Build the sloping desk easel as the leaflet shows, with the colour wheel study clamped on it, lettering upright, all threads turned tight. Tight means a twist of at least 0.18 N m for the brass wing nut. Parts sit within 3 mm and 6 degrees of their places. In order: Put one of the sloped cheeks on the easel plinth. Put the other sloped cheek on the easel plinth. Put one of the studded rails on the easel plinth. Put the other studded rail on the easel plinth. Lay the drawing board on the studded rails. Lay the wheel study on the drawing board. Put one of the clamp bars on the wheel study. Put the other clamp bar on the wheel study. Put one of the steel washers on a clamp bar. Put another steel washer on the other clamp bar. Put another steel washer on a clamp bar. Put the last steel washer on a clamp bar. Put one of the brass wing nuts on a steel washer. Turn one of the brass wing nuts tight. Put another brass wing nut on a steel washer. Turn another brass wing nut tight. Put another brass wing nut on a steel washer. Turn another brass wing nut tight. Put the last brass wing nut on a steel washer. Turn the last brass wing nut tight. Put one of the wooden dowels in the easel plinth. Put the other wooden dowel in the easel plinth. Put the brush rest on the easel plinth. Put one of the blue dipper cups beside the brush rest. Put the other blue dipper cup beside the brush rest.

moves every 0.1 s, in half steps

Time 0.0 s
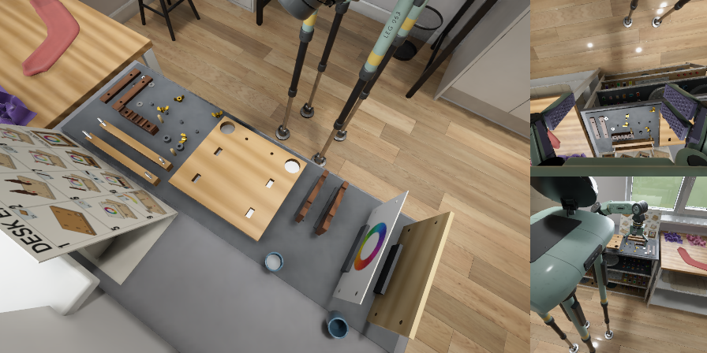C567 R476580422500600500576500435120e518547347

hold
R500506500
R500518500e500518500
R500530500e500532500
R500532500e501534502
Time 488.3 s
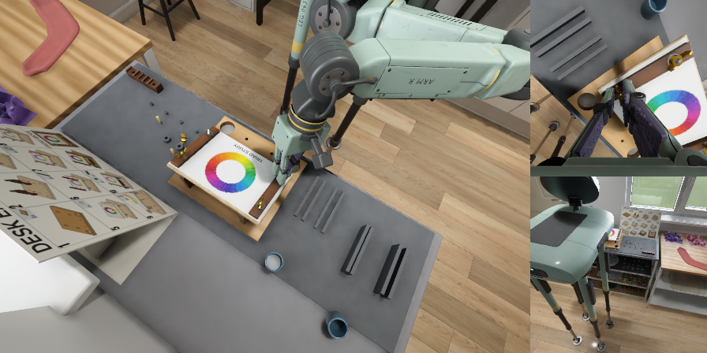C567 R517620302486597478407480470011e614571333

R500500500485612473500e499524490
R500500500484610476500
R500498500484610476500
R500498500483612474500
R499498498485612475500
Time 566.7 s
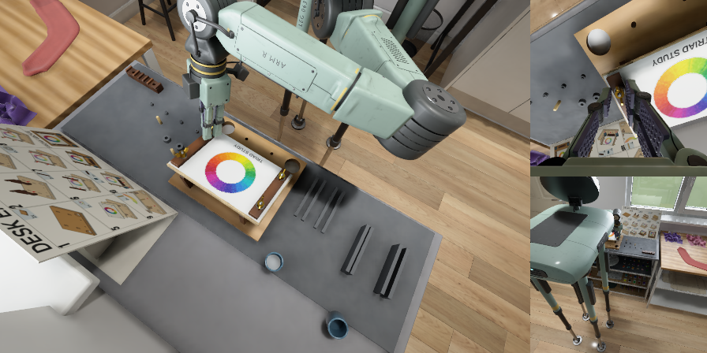C567 R474620330486597478555489417025e563575306

hold
hold
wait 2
R503484503
R502466506500498500497
R489460506504492499500e487464504
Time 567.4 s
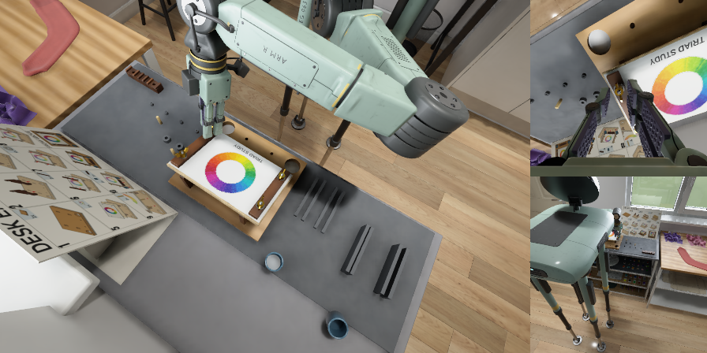C567 R474616330486597478555489417025e563573306

R468466500510486499500e473448509
R435480490518472496500
R409498480523460492500
R399524475527456491500
R408544478524458490500
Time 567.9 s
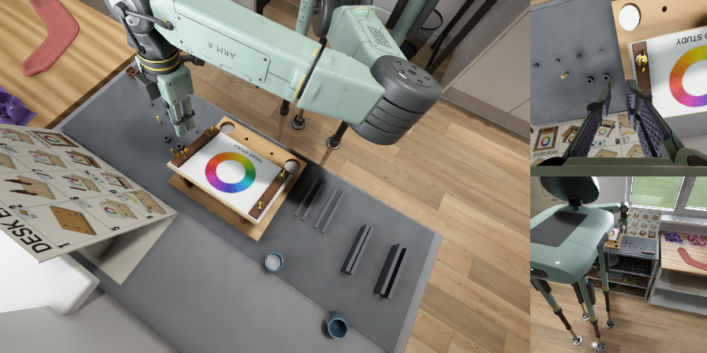C567 R457613327495600492575498434023e545566306

R443556487516468492500
R471558495509480497500
R491552497
R497538499
R500522500498500501500
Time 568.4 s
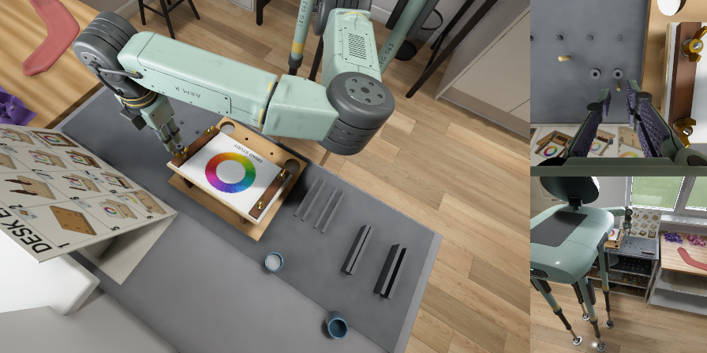C567 R448626325500600500585500447023e536573306

hold
hold
R500500500
R500504500
R499520498
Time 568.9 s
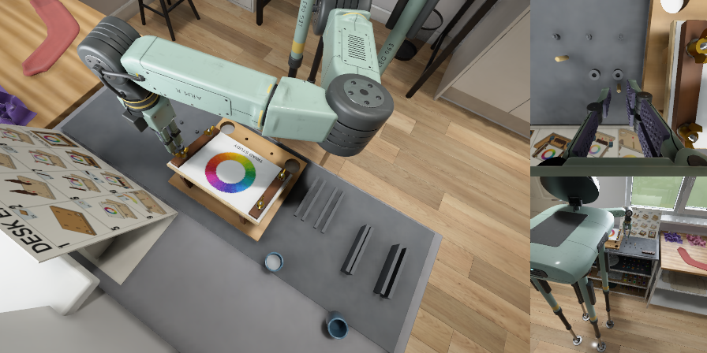C567 R448628325500600500585500447023e536573305

R499536498
R499540498
R500536500
R500522500
hold
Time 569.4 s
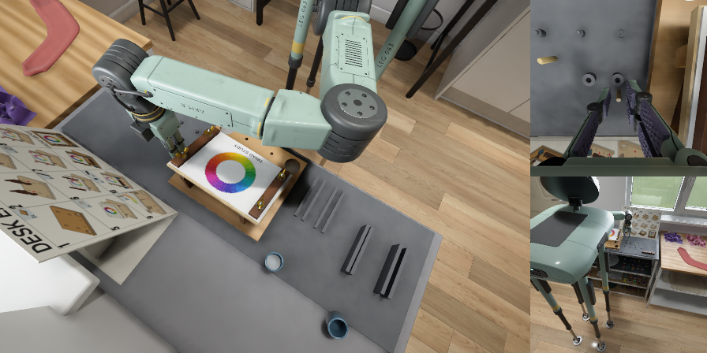C567 R448636325500600500585500447023e536577305

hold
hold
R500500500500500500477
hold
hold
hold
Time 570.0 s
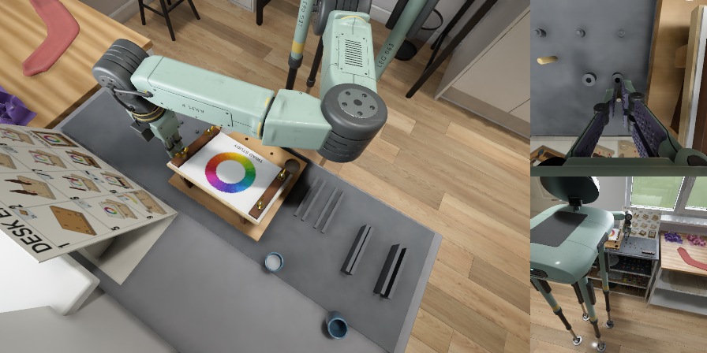C567 R448636325500600500585500447007e537577305

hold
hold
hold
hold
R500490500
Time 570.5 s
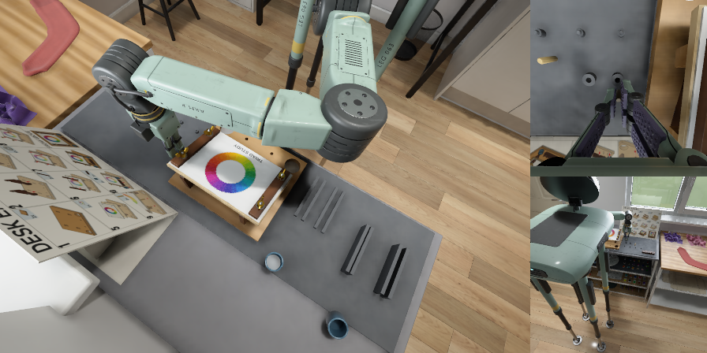C567 R448636325500600500585500447006e536577305

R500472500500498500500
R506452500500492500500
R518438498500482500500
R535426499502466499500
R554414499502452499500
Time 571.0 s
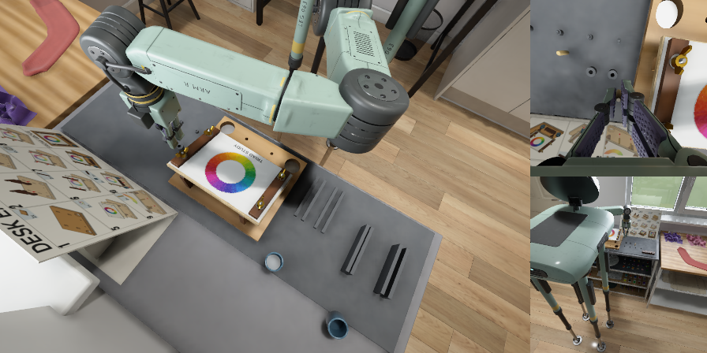C567 R453621325500600500593500463007e540571306

R574414501500438500500
R590424499500430500500
R603446499502424499500
R615468498502418499500
R620492500503418497500
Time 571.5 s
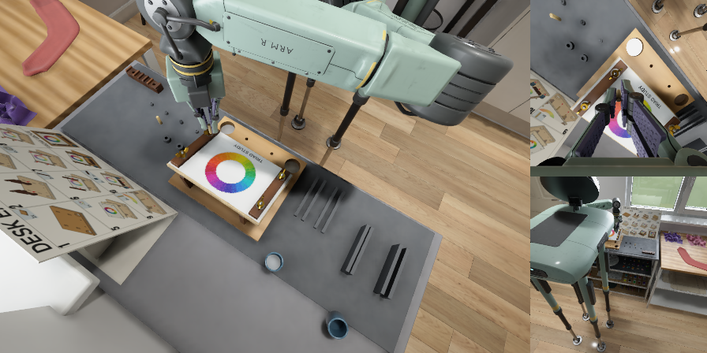C567 R479606325498600499596502528006e565558310

R620508498503420497500
R615526498501424497500
R608548500502430499500
R593564501502440499500
R571570499502454499500
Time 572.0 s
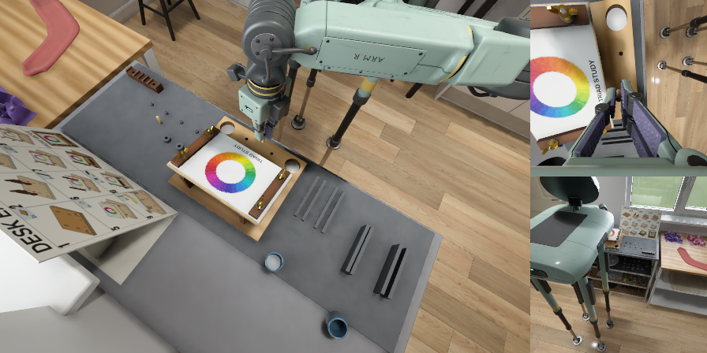C567 R506617325499600500562500579006e595559323

R544562500499470498500
R519550500499484498500
R506532500
R500514500500498500500
hold
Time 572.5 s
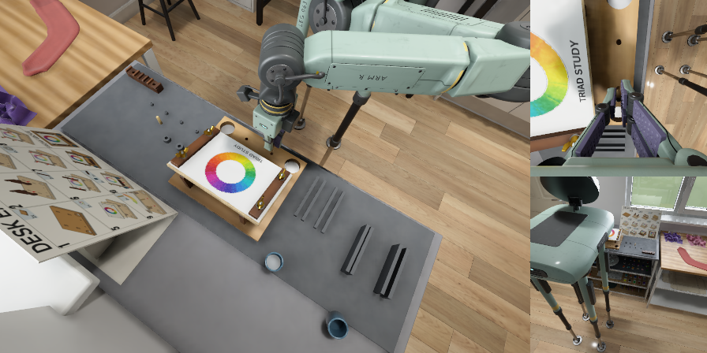C567 R510626325500600500553500585006e601562325

hold
R500510500
R500522500
R500524500
R500520500
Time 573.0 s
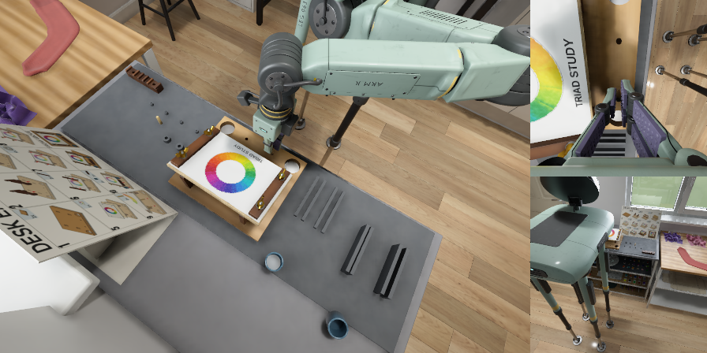C567 R511630324500600500553500585006e601564324

hold
hold
hold
R498510501
R498516501
R498518501
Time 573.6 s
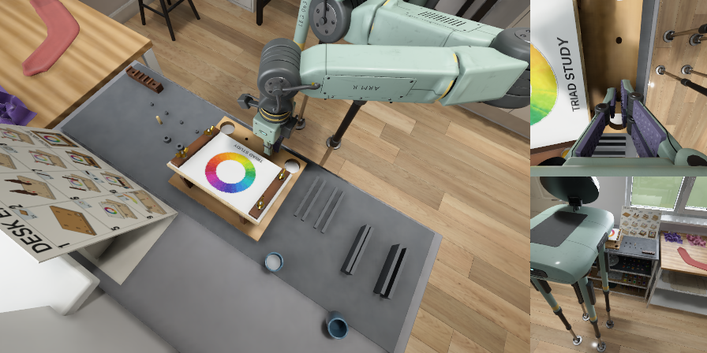C567 R511633324500600500553500585006e601565324

R498514501
hold
hold
R498502501500500500513
hold
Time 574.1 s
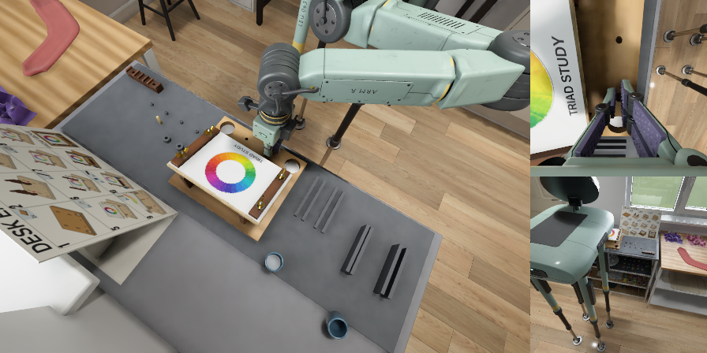C567 R511634324500600500553500585007e600565324

hold
hold
hold
hold
R500482500501500502504
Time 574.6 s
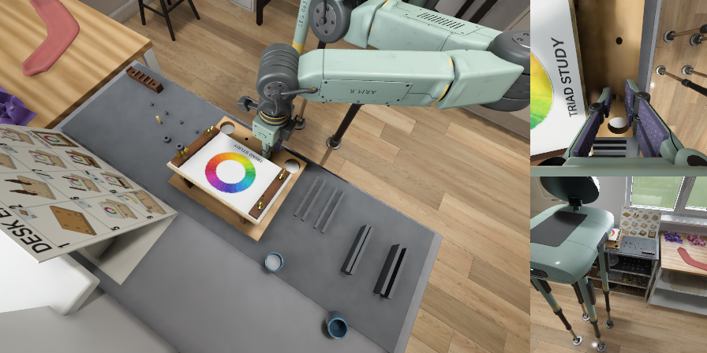C567 R510634325500600500553500585020e600565323

R498464501
R491448503500500500500
R475440506
R446436516e444476472
R422436524e413484455
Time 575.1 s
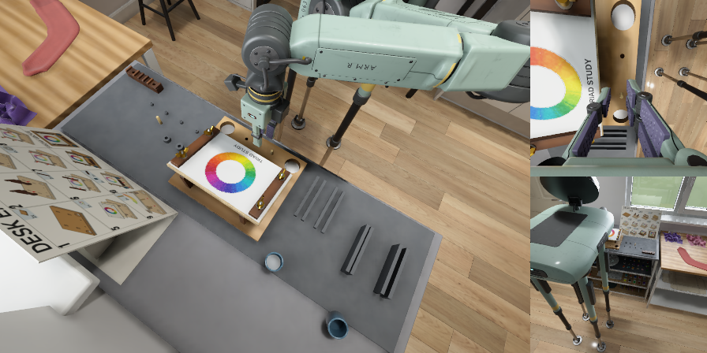C567 R503619327500600500553500585024e595560322

R401444531e391478452
R391456532e375494449
R385472534e367500454
R385490534
R384498537e369498480
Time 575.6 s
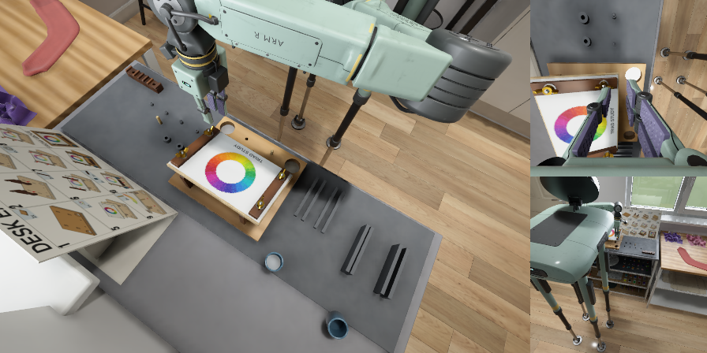C567 R474611335501600500553499585024e564557311

R382502537e366520483
R379510536e367522494
R385518534
R387528535
R399538532
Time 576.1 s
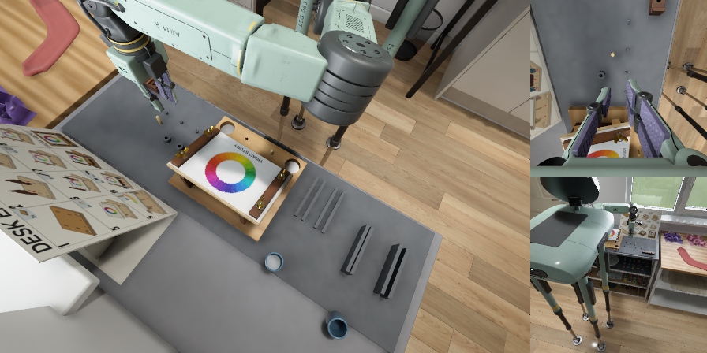C567 R444615345501600500553499585024e530560310

R427550520
R461554509
R486550503
R496540501
R500522500
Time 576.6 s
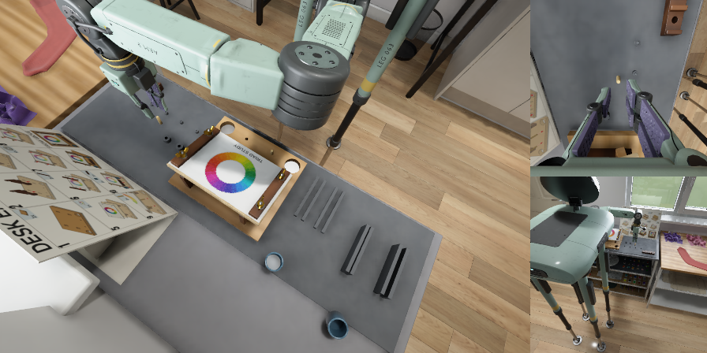C567 R436627347500600500553500585024e519565312

hold
hold
R500500500
R500504500
R500520500
R500536500
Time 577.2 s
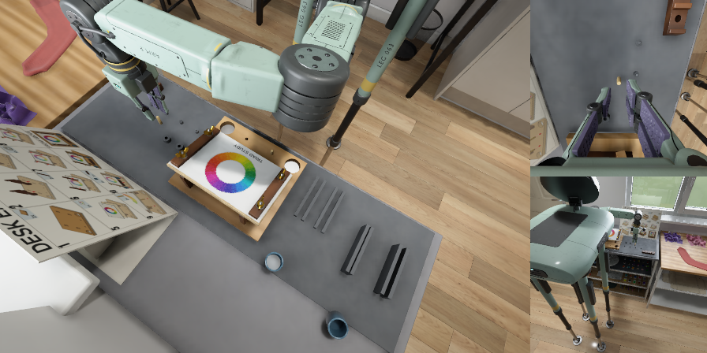C567 R436629347500600500553500585024e519567311

R500540500
R500536500
R501522502
hold
hold
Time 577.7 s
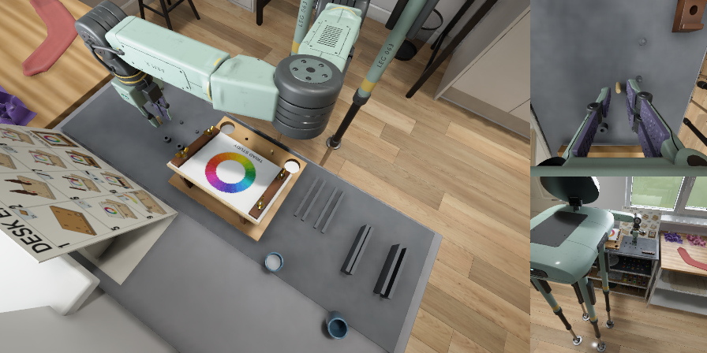C567 R436636347500600500553500585024e519570311

hold
R499500498500500500476
hold
hold
hold
hold
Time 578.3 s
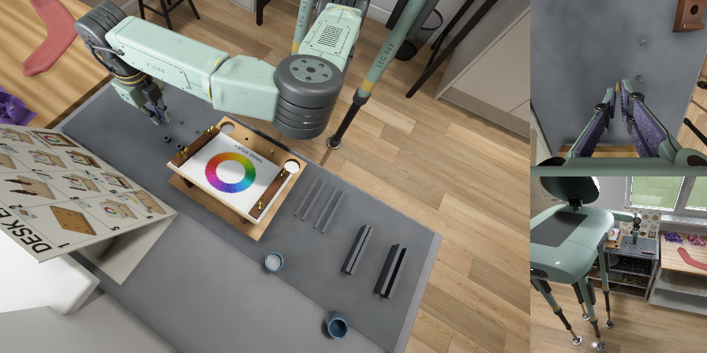C567 R436636347500600500553500585007e519570311

hold
hold
hold
hold
hold
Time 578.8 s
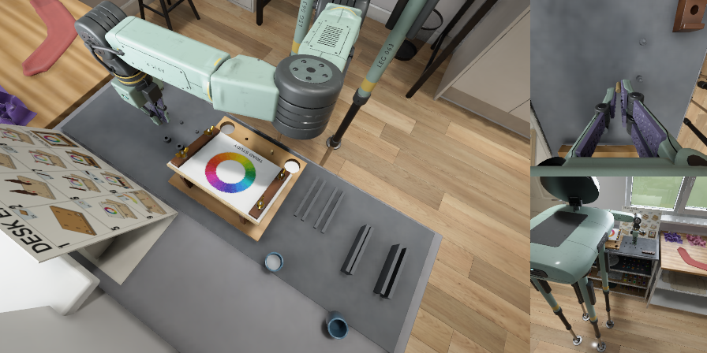C567 R436636347500600500553500585006e519570311

R500490500
R500472500500502500500
R508452497500510500500
R523438494500524500500
R547428489500542500500
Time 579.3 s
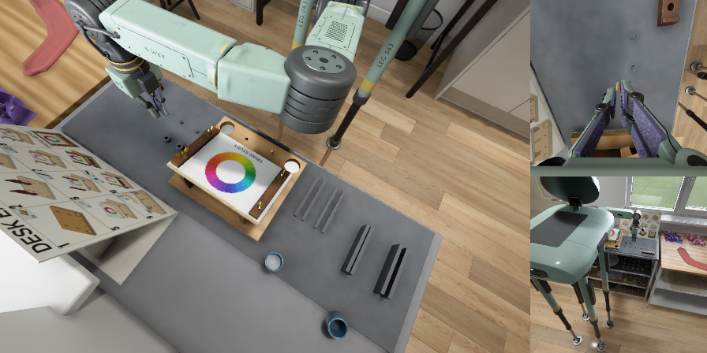C567 R439625346499600500563500578006e521566311

R570422483500560500500
R592434478499574498500
R607452473499586498500
R614476470501592497500
R620492468501594497500e619524490
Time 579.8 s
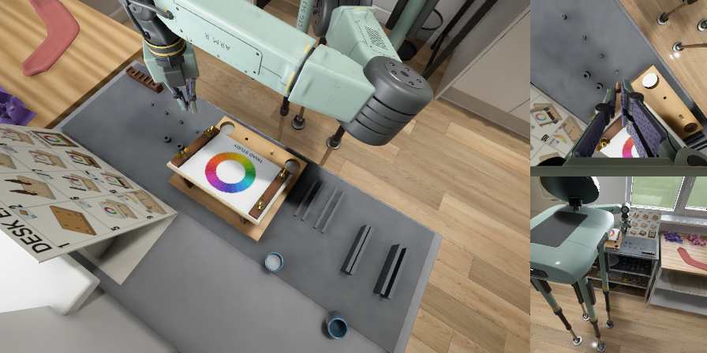C567 R465612340498600500599502516006e545566306

R620508468499592496500e624522499
R619522471499586496500e628514512
R608538475501574497500e620528517
R588548479501558497500e598544516
R558552485499540498500
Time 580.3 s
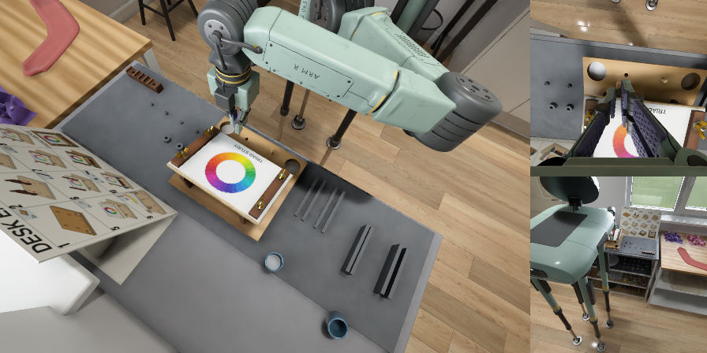C567 R492620333499600500588501453006e576573309

R529548492499522498500
R508534499
R501516502500502500500
hold
R500500500
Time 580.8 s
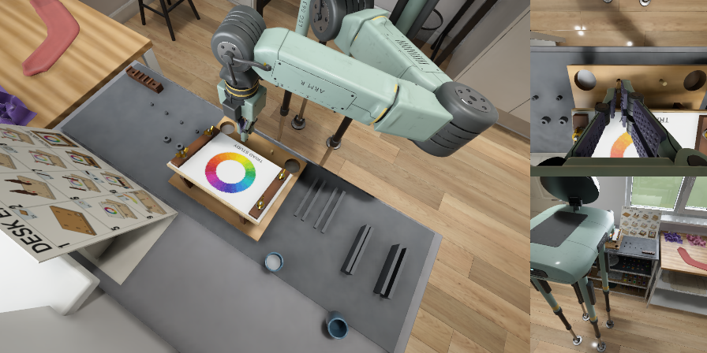C567 R494626333499600500585500447006e581579310

hold
R500506500
R500518500
R500524500
R500524500
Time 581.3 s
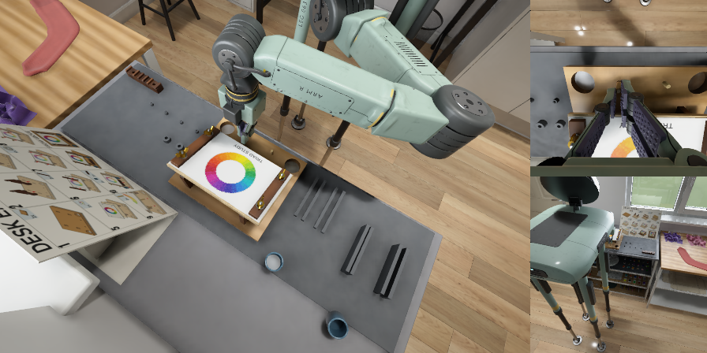C567 R494630333500600500585500447006e581581309

R499516498
hold
hold
hold
R500508500
R500516500
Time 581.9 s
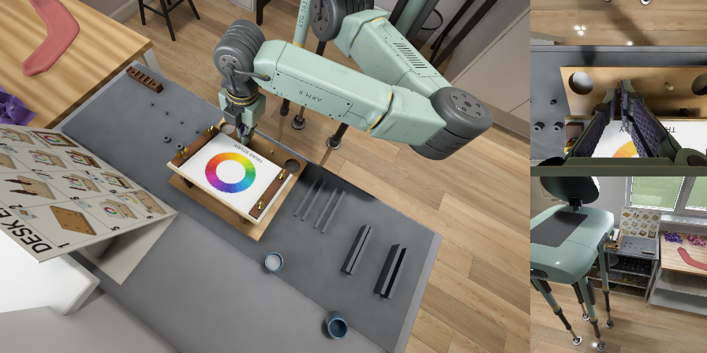C567 R494632332500600500585500447006e581582309

R500516500
R500512500
hold
hold
R500504500500500500513
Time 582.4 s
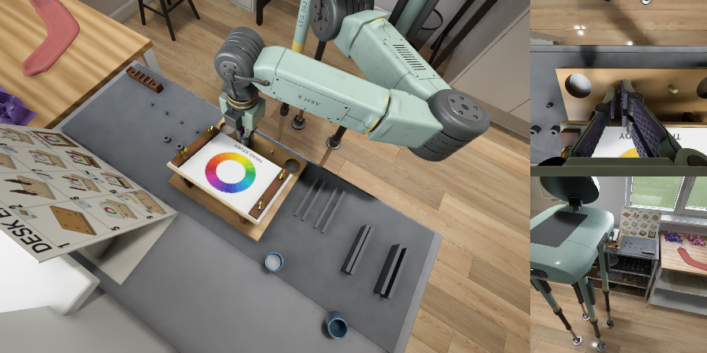C567 R494634332499600500585500447006e581583309

hold
hold
R500500500
hold
hold
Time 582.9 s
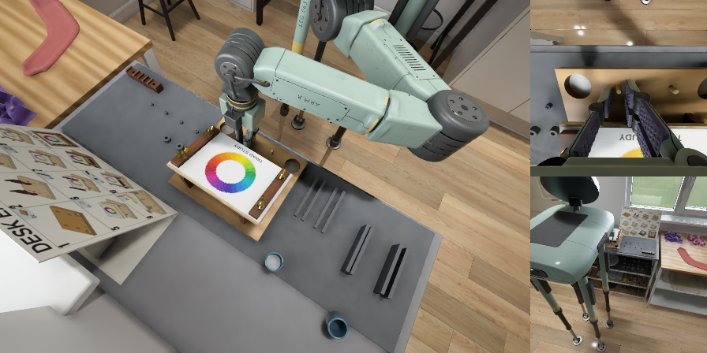C567 R494635332499600500585500447020e581583309

hold
hold
R500480500500500500540
R497462503500500500540
R479454513499500498540
R457460529499500498540
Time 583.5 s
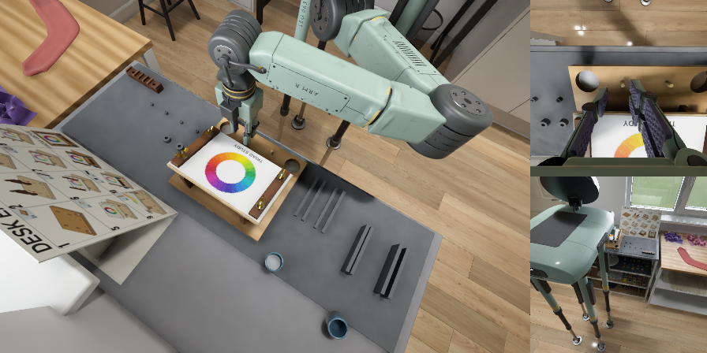C567 R491627334500600500585500447037e579580309

R428472549500500500537
R407484563
R393490571
R390492575
R390492575
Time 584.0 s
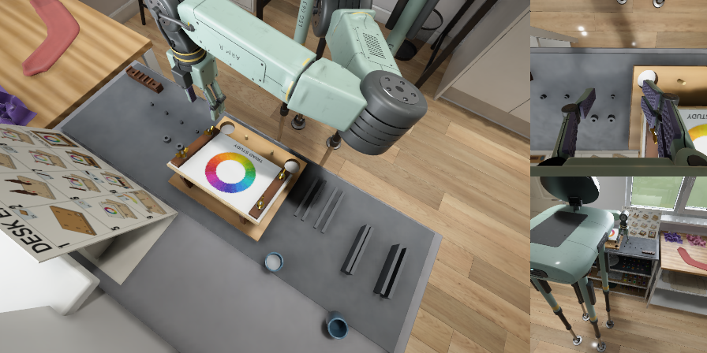C567 R466623351500600500585499447070e546571305

R392490574
R394490573
R392492574
R391492572
R390492575
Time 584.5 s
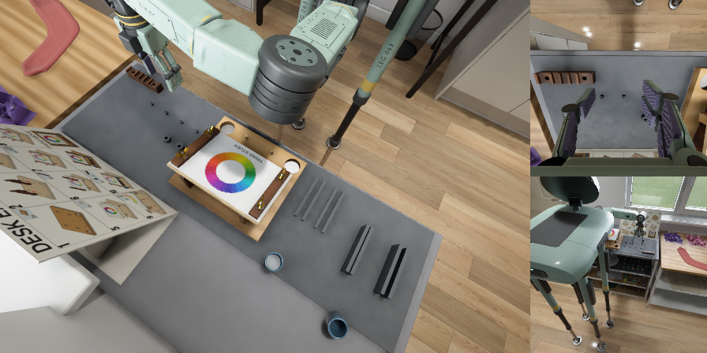C567 R437621371501600500585499447070e512566315

R393490571
R400494567
R422512551
R448532534
R475542513
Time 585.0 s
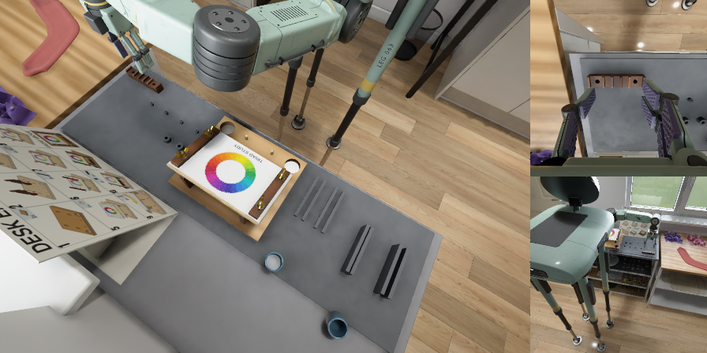C567 R417624385501600500585499447070e489567330

R492540503
R499526498
hold
hold
R499518498
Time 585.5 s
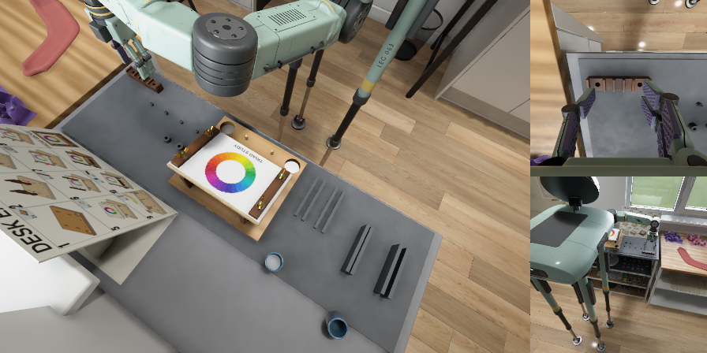C567 R417628385500600500585500447070e488570329

R499536498
R500546500
R502538499
R500522500
hold
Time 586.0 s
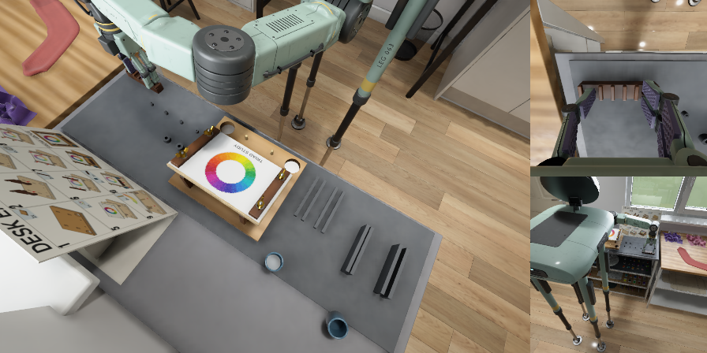C567 R417637384500600500585500447070e488574329

hold
hold
R500500500500500500460
R500500500500500500460
R500500500500500500460
R502500499500500500460
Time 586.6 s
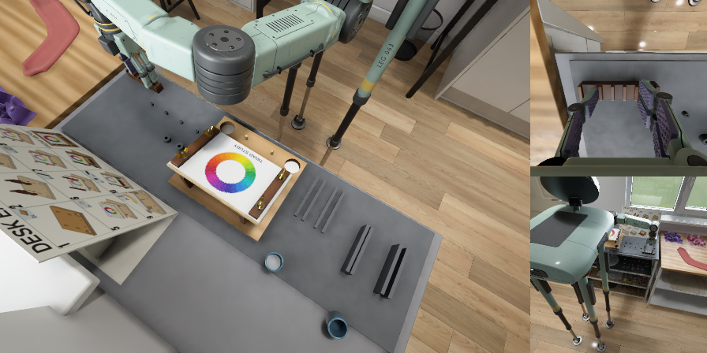C567 R417637384500600500585500447059e488574329

R500500500500500500490
R500500500500500500490
R500500500500500500490
hold
R500490500
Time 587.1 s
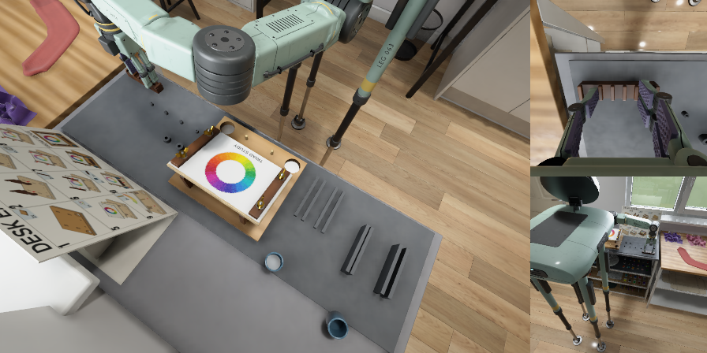C567 R417637384500600500585500447059e488574329

R502470499
R517458488
R547460470
R576466449
R597476436
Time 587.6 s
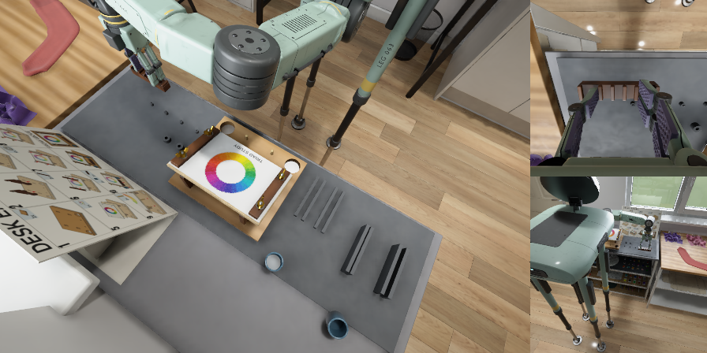C567 R428627377499600500585501447059e497569323

R609482430501500497500
R611484429
R611484429
R611484429
R613484429
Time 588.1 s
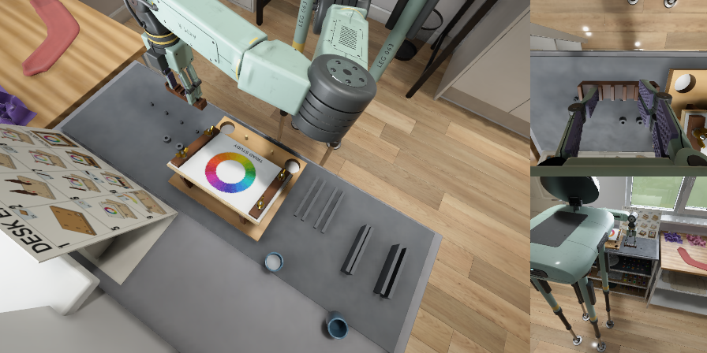C567 R457623359499600500585501447059e528568308

R613484427
R611484427
R611484429
R613484429
R613484427e646510527
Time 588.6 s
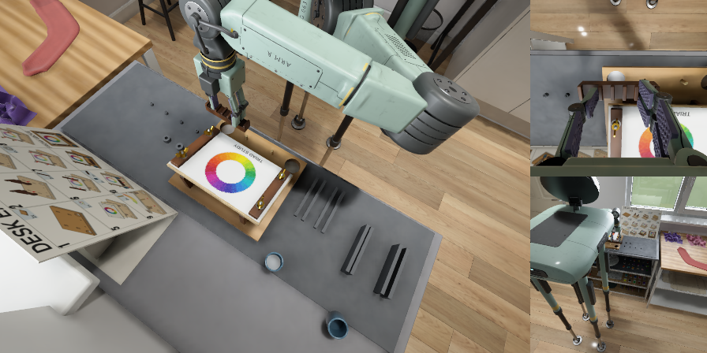C567 R486619340499600500585501447059e566572307

R604488432e632492542
R596496439e616500546
R571512455e585516535
R536530475
R510532492
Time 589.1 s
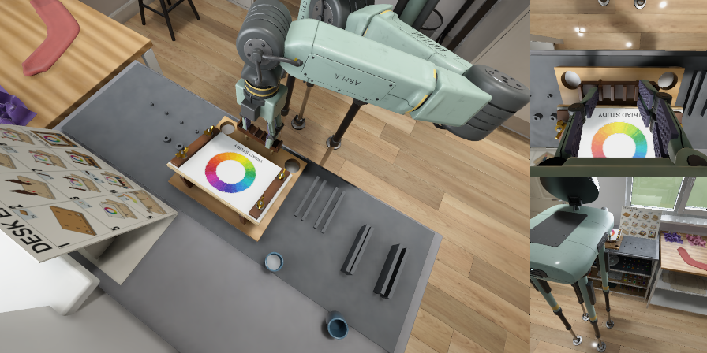C567 R503622329500600501585501447059e592575315

hold
hold
hold
R499510498
R499518498
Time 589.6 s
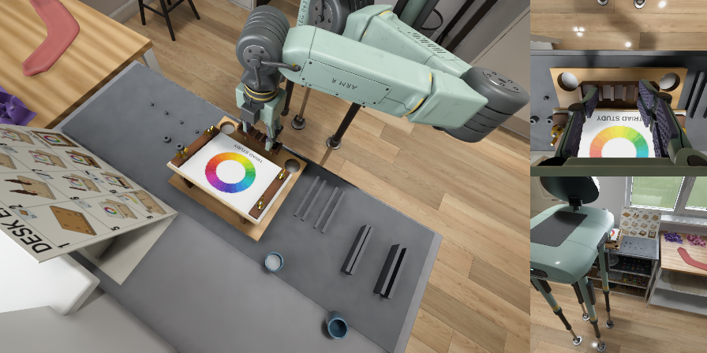C567 R503624329500600500585500447059e592576315

R499520498
R499516498
R500514500
R500512500
hold
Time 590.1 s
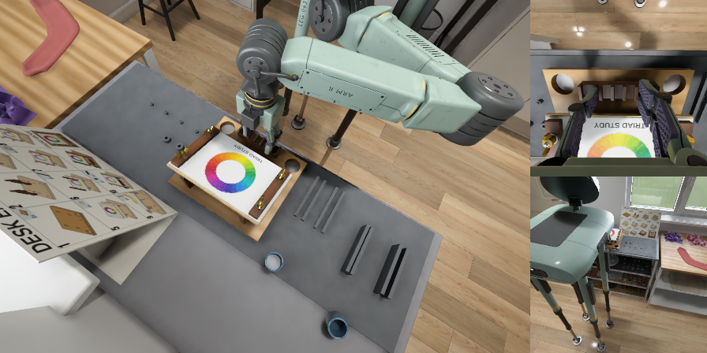C567 R503628329500600500585500447059e592578315

hold
hold
R500508500
R500514500
R500516500
R500512500
